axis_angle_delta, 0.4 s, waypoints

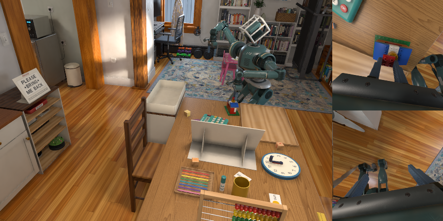R 320 -266 1054, 0 0 -100, 0 -100 0, 110. L 437 384 877, 0 0 -100, -36 -93 0, 31. Base. Camera 1589 1885 1768, -30 -82 -49, -94 34 1

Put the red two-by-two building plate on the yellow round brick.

right position: 0.0 0.0 0.0
left position: -0.1 -1.5 -0.2; rotation: -0.02 0.02 1.00 1.6; gripper: 2.0
base: 0.0 0.0 0.0
